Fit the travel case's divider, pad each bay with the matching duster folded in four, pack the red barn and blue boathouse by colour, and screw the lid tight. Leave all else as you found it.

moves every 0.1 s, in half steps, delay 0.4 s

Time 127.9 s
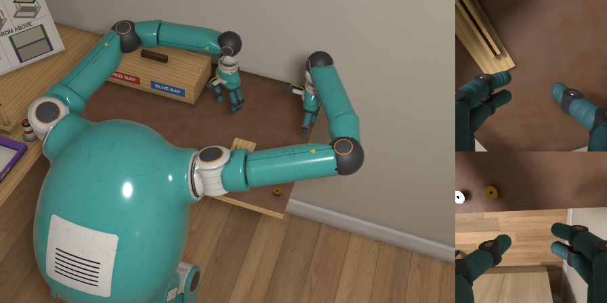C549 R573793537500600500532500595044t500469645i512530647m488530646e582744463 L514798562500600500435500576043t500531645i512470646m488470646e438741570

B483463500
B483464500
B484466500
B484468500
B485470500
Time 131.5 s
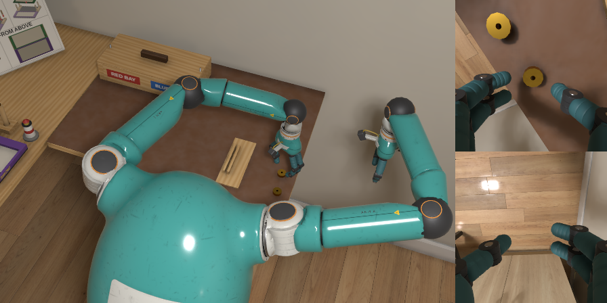C549 R616793497501600500532500595044t500469645i512530647m488530646e620743423 L556825523500600500435500576043t500531645i512470646m488470646e482755531

hold
hold
hold
Lt500492500i500508500m500508500
Lt500488500i500512500m500512500
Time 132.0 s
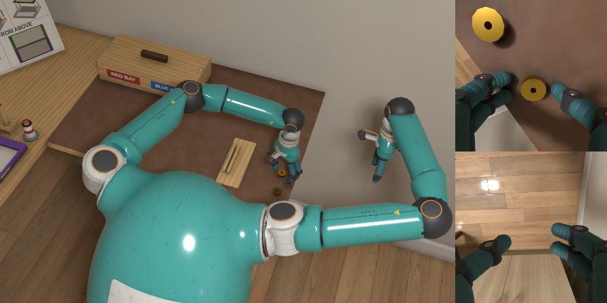C549 R616793497501600500532500595044t500469645i512530647m488530646e620743423 L556831523500600500435500576043t500531645i512470646m488470646e482758531

Lt500488500i500512500m500512500
Lt500498500i500502500m500502500
Lt500488496i500509497m500509497
Lt500479491i500517494m500516494
Lt500473486i500523491m500521491
Lt500475487m500519492
R488504500501484502500 L500488500
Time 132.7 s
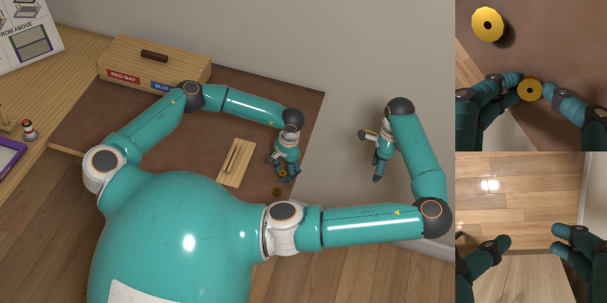C549 R616793497501600500532500595044t500469645i512530647m488530646e620743423 L556831523500600500435500576023t500520645i512480647m488481646e482758531

R469512504499454503500 L500466500t500476488m500518493
R454516506500434500500 L496450501t500477489
R448518508499426498500 L488448503
R447520506500426500500 L474454508
R448520505498426501500 L460462512
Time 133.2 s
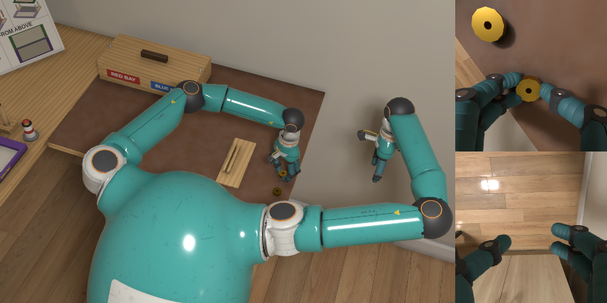C549 R614793498500600500524500597044t500469645i512530647m488530646e620744423 L556829523500600500435500576016t500516644i512482646m488484645e482757531

R449518507498428501500 L449468514t500478489i500521491m500517493
R449518507500428500500 L445472515t500478490i500521492
R448520505500426500500 L443476516
R448520505498426501500e501502523 L443476516
R449518507498426501500 L444476517
